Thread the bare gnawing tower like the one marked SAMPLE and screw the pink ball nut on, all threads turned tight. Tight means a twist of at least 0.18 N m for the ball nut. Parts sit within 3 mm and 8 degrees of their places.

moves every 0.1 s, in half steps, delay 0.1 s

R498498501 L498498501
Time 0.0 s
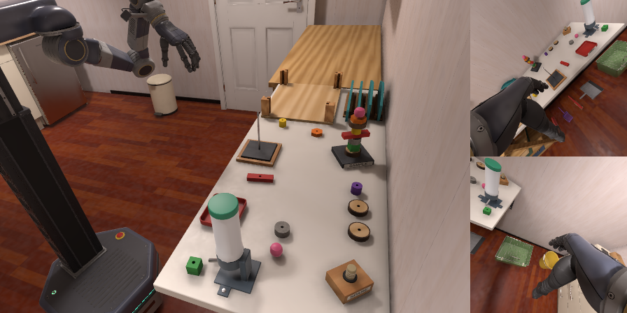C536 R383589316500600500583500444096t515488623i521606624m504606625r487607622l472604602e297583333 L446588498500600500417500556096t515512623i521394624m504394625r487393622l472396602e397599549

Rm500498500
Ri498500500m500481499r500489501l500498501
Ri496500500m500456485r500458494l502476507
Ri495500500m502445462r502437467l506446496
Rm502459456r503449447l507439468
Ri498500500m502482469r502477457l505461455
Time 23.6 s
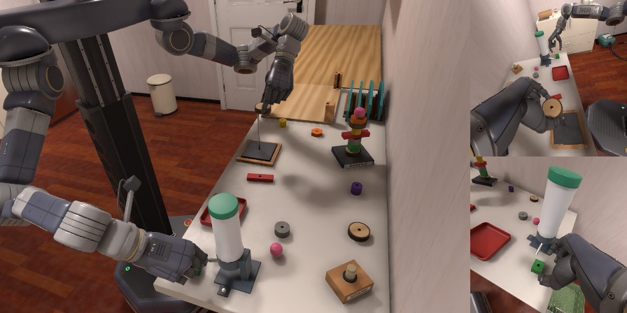C536 R465642348509593536597500475030t515516624i515578625m506543574r490540566l479539560e367614370 L513609457462593503507500600029t515485624i516427625m506455563r490457556l478458551e502601538

R497498503 L482504523
L484504521
L489504515
L492506506
L495506504
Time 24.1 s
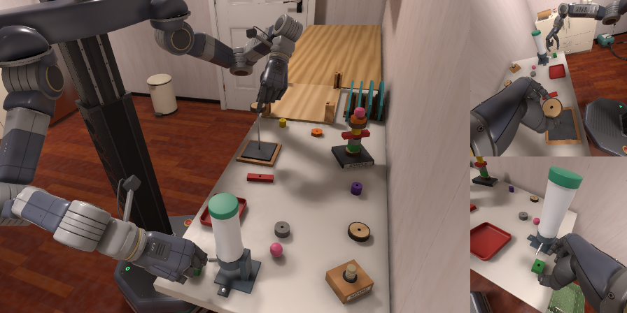C536 R464642349509593536597500475030t515516624i515578625m506543574r490540566l479539560e367614370 L510611462462593502507500600029t515485624i516427625m506455563r490457556l478458551e498603541

L497506503
L498508501
L497508500
L497504500
hold
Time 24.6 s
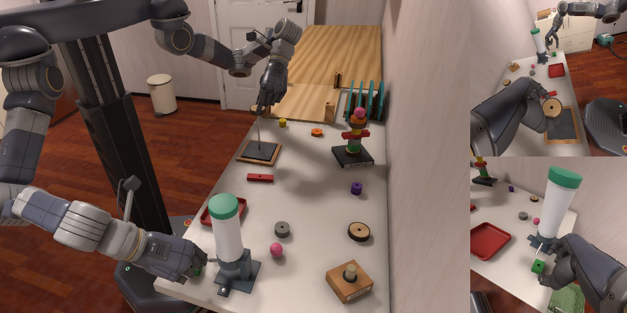C536 R464642348509593536597500475030t515516624i515578625m506543574r490540566l479539560e367614370 L510613462462593503507500600029t515485624i516427625m506455563r490457556l478458551e497605541

L498500501
hold
L498502501
L498520501e491506502
L498544501e481518503
L498566501e472532500
L498580501e466538497
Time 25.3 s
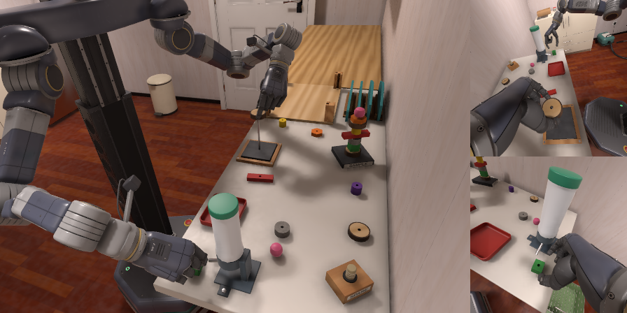C536 R464642348509593536597500475030t515516624i515578625m506543574r490540566l479539560e367614370 L510618462462593503507500600029t515485624i516427625m506455563r490457556l478458551e494607542

L498586501e463538497
L498586501e464536494
L497582500e468532493
L497574500
L497548503
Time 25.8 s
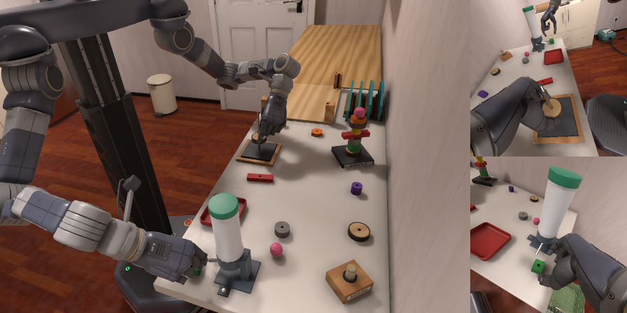C536 R464642348509593536597500475030t515516624i515578625m506543574r490540566l479539560e367614370 L510643462462592503507500600029t515485624i516427625m506455563r490457556l478458551e483619540

L498522501
L498508501
hold
L498498501
hold
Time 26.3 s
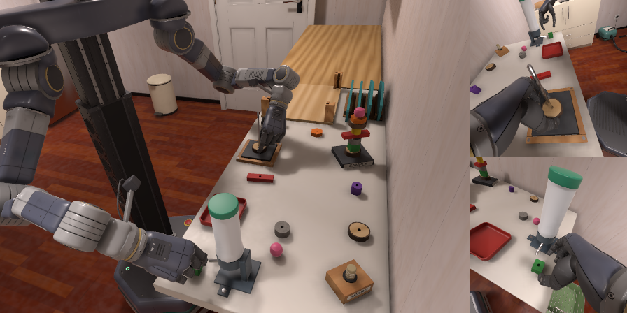C536 R464642348509593536597500475030t515516624i515578625m506543574r490540566l479539560e367614370 L510648462462593503507500600029t515485624i516427625m506455563r490457556l478458551e482620540

R498502501t500504500i500496500 Lt502488498i501511498
R501518507t500505500 L498498501t500496500i500504500
R503532513t500505500i500495500 L500494500t500501500i500499500
R503536516t500504500i500496500 L506482501t499502500i500498500
R500530513t500504500i500496500 L511468501t500503500i500497500
R501522510i500496500 L511464501t500504500i500496500
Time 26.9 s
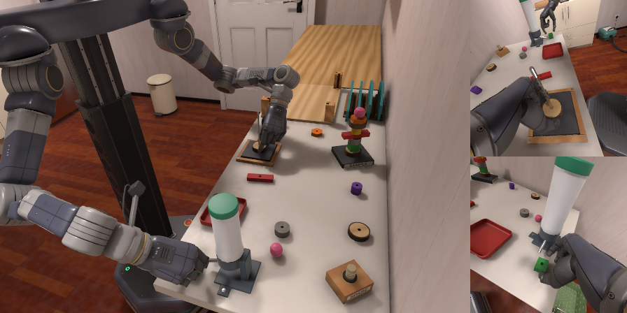C536 R465649351509593536597500475022t515521624i515572625m506543574r490540566l479539560e368618373 L511646462462593503507500600031t515486625i515425626m506455563r490457556l478458551e484618540

R499514506t500504500i500496500 L510466499i500493500m500501505r500502504l500502504
R499508506t500504500i500496500 L506478501i500494500m500502507l500501503
Rt500504500i500496500 Lm500502508r500502507l501502506
R498500501t500504500i500496500 L498498501m500500506r500501504l501500503
R498500501t500499500i499500500 Lm500499504r500500504l500500503
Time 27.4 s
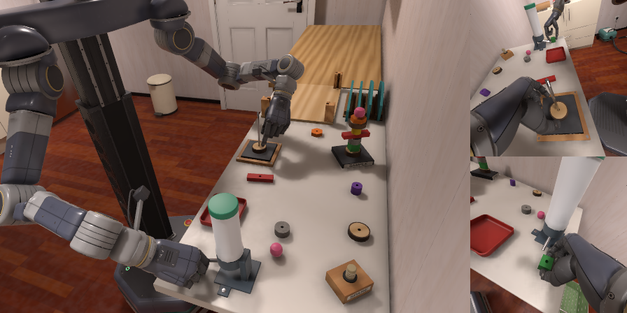C536 R465652352509593536597500475015t515526624i515568625m506543574r490540566l479539560e368619374 L513640462462593503507500600038t515490625i515418626m506457570r490459560l478460554e487616540

R498496501t500504499i500495499m500500499r500500499 Lt500499500r500500502l500500502
R498490501t500510497i501490497m500500497r500500497l500500497 Lt500499500r500500502
R498478501t501514496i502486496l501500497 Lm500500501r500500502
R498470501m500500497r500500497e498486486 Ll501500501
R498478501t501513497m500500497r500500497l501501498 Lr500501501
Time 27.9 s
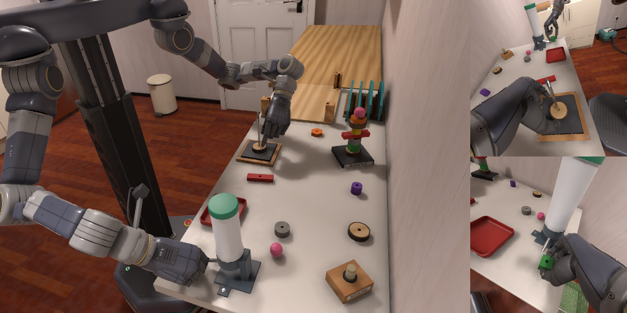C536 R466649352510593536597500475012t515528624i515566625m506544572r490540563l479539557e367617373 L513640462462593503507500600038t515490625i515417626m506456574r490459565l478460558e487616539

Rm500500497l501501498
Rm500500497r500500497l500500498 Ll500501501
Rm500500497r500500497l500500498
R498494501 L500496500
R498476501i502487496m500500497r500501497l500501498 L508482501
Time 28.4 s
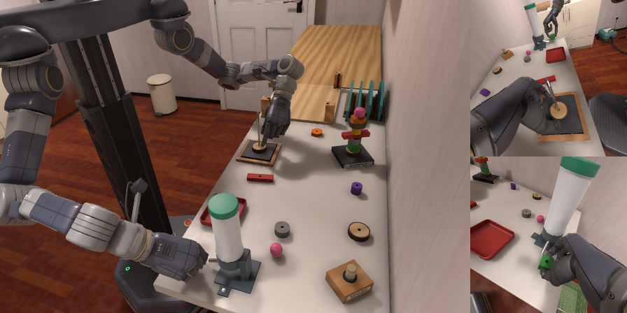C536 R466647352509593536597500475012t515528624i515566625m506544567r490540560l479540554e367617372 L513640462462593503507500600038t515490625i515417626m506457574r490460566l479461560e487616539

R497452500 L521464500e531472500
R497422500 L537442500e547456497
R498400501m500501498r500501499l500501499 L548424499e558446491
R501392507 L554414499
R506392516 L554412499
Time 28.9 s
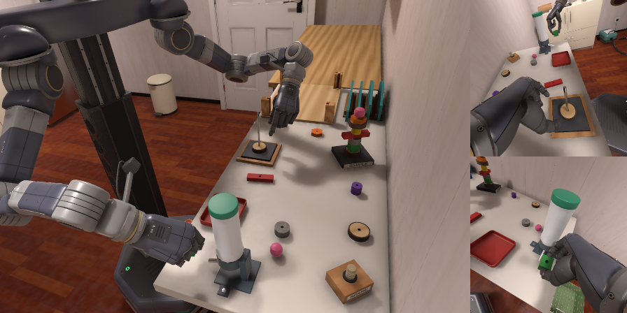C536 R465631352510593536597500475012t515528624i515565625m506544564r490541557l478541552e368611367 L521628461462593503507500600038t515490625i515417626m506456574r490460566l479461560e496608539

R515404540r499501499e520456471 L552412500
R524424563500502500500e523464478 L552412500
R532454585e529482488 L554414499
R537478597502504499500e534496497 L551418499
R541494602 L538434499
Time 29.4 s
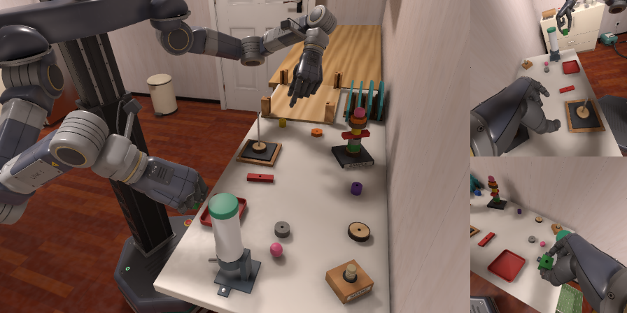C536 R471609365510593535596500474012t515528624i515565625m506545563r490542556l478542551e373601361 L536604461462593503507500600038t515490625i515417626m506456574r490460566l479461560e510590533

R541498602500502500500 L526454499
R539500603500502500500 L513476500
R539498603502504499500e558492507
R539500603e563488507
R541500602500504500500
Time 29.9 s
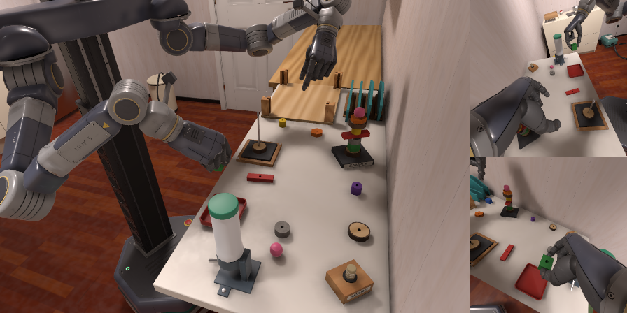C536 R482609393511593536596500471012t515528624i515565625m506545563r490542556l478542551e386601362 L543594461462593503507500600038t515490625i515417626m506456574r490460566l479461560e514581529

R541498602
R541498602
R538500601502504499500e578482531
R538498601
R539498600
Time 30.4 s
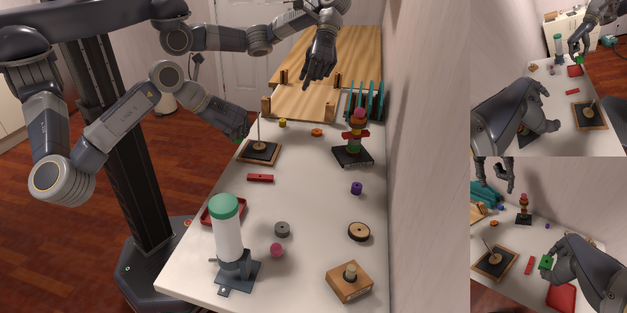C536 R494609421512593536595500468012t515528624i515565625m506545563r490542556l478542551e407597368 L543594461462593503507500600038t515490625i515417626m506456574r490460566l479461560e514582529

R539500600500504500500
R539498600e577476558
R537498597e569472557
R529498578500502497500
R519498554
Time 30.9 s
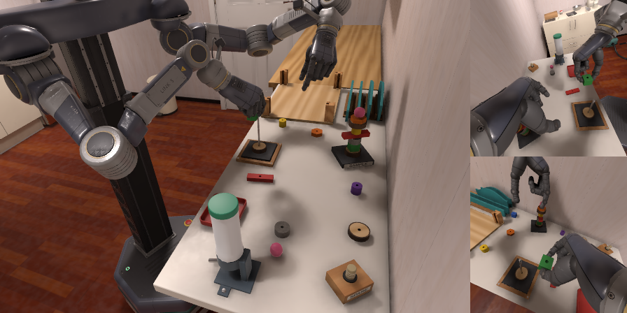C536 R506609449512593535594501466012t515528624i515565625m506545563r490542556l478542551e428591382 L543594461462593503507500600038t515490625i515417626m506456574r490460566l479461560e514582529

R507498528
R499498508
R497498500500502500500
hold
hold
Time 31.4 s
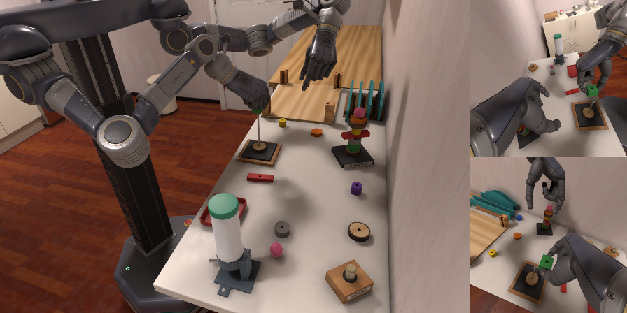C536 R509608456513593535593500465012t515528624i515565625m506545563r490542556l478542551e433590388 L543594461462593503507500600038t515490625i515417626m506456574r490460566l479461560e514582529

hold
Rt502514496i502488497r500501500l500500499
R496500498
R495500497
hold
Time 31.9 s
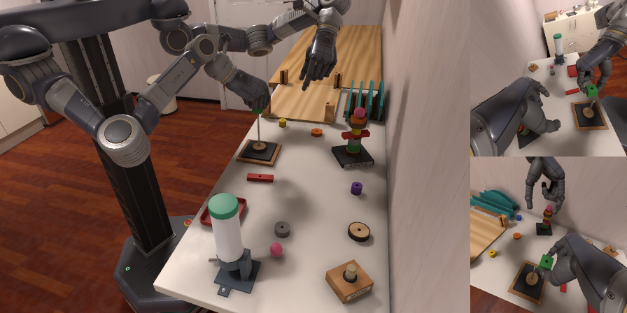C536 R509609456513593535593500464012t515528624i516566625m506545563r490543556l478542551e433590388 L543594461462593503507500600038t515490625i515417626m506456574r490460566l479461560e514582529

hold
hold
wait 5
R498500510
R498504520
R499504524
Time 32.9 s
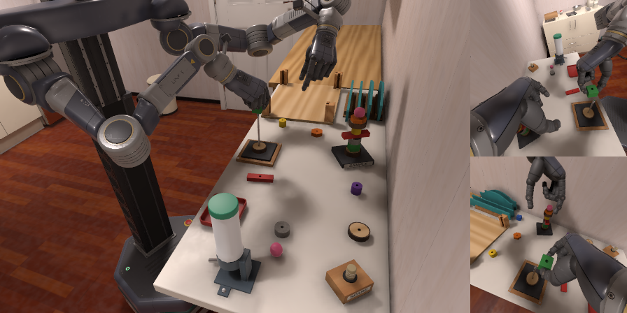C536 R508609457513593535593500465012t515528624i516566625m506545563r490543556l478542551e433590388 L543594461462593503507500600038t515490625i515417626m506456574r490460566l479461560e514582529

R499504524
R498504517
R496504508
R497504503
R496506501
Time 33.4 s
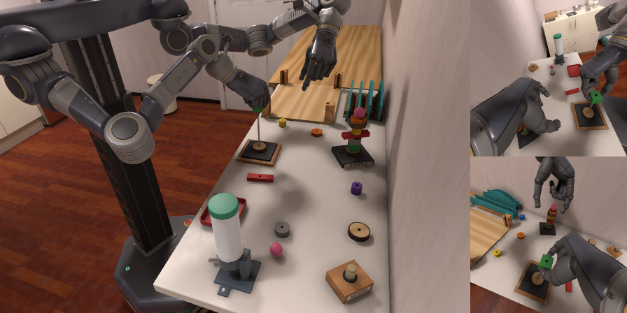C536 R509611462513593535593500464012t515528624i516566625m506545563r490543556l478542551e435591392 L543594461462593503507500600038t515490625i515417626m506456574r490460566l479461560e514582529

R497508500
R497508500
hold
hold
hold
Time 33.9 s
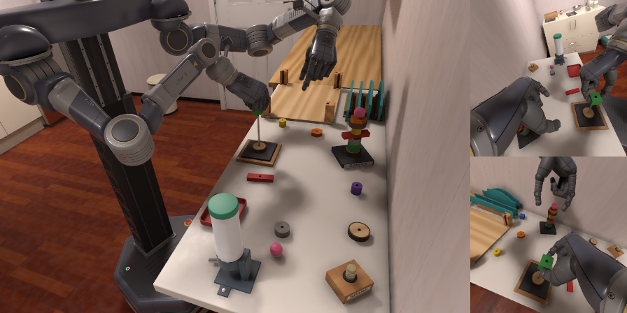C536 R509612462513593535593500464012t515528624i516566625m506545563r490543556l478542551e434592392 L543594461462593503507500600038t515490625i515417626m506456574r490460566l479461560e514582529

R497518500
R497538500
R497560500e485526497
R497572500e482530497
R497578500e480536501
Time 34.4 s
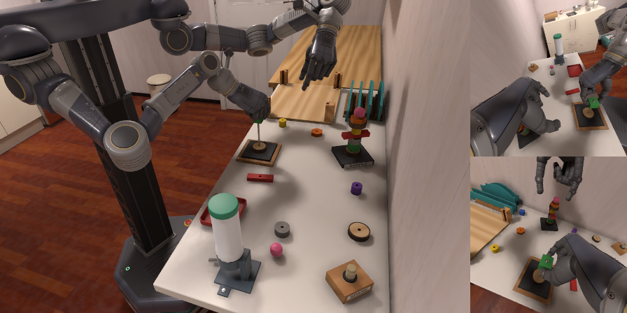C536 R509622462513593535593500465012t515528624i516566625m506545563r490543556l478542551e432596392 L543594461462593503507500600038t515490625i515417626m506456574r490460566l479461560e514582529

R497578500e480538504
R497574500e481534505
R496566498e483528504
R494544499
R496522501
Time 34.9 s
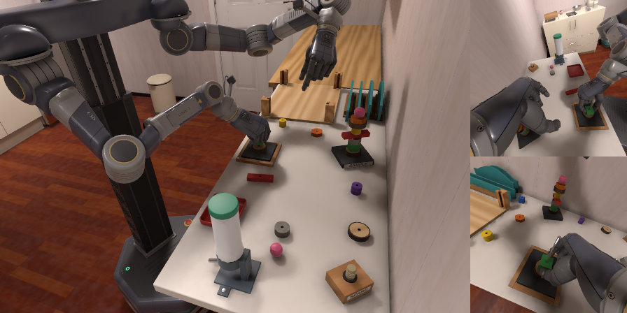C536 R509642461513593535593500464012t515528624i516566625m506545563r490543556l478542551e427605392 L543594461462593503507500600038t515490625i515417626m506456574r490460566l479461560e514582529

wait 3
R497498500t501506499i501493499
Rt500499500i500499500
R497496500t500498500i500501500
R497492497t500498500i500503500
R494478492t500497500i500504500
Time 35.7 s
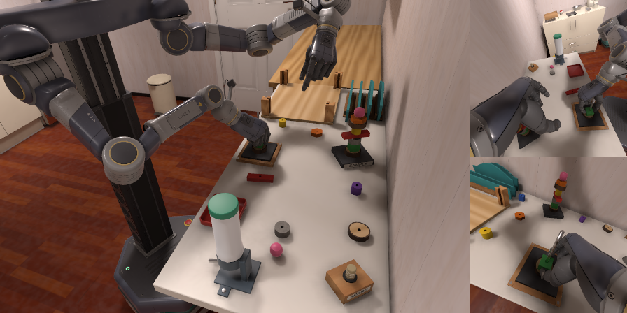C536 R509644462513593535593500464015t515526624i516567626m506545563r490543556l478542551e426606393 L543594461462593503507500600038t515490625i515417626m506456574r490460566l479461560e514582529

R491458486t500497500i500504500
R493430485t500496500m500499504r500498503l501499503
R494408490m500500506r500497504l500499503e521458488
R495400497m500500506r500498506l501498506e528448490
R497400500m500500506l500499503e527448495
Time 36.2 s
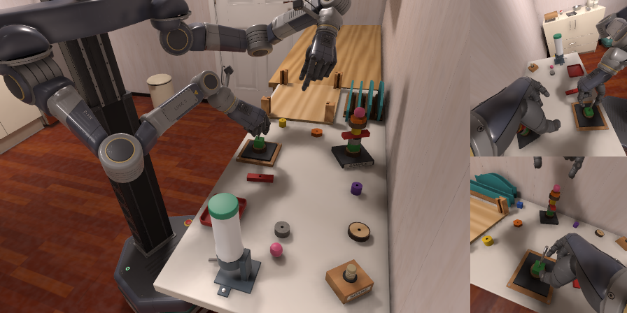C536 R508629459514593535593500464021t515522624i516572626m506544567r490541559l478541553e428601389 L543594461462593503507500600038t515490625i515417626m506456574r490460566l479461560e514582529

R497418500i499501500m500499505e521458500
R497442500t500499500r500500502l500500502e514470501
R497470500m500500502r500500502
Rr500500502
Rr500500502l501500502
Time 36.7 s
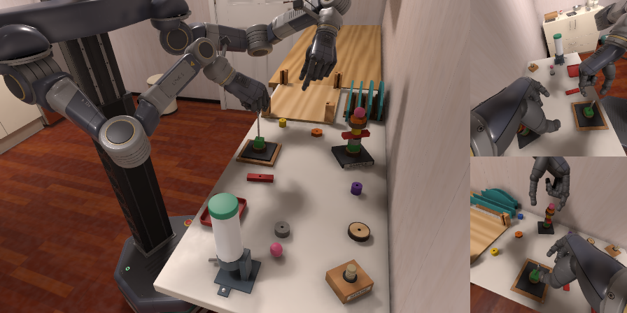C536 R508611459513593535593500464022t515521624i515573626m506543573r490540564l478539557e433591389 L543594461462593503507500600038t515490625i515417626m506456574r490460566l479461560e514582529

Rr500500502
B500500501
B500500509
B500500523
R497498503 B500499540
L498498504 B500499553
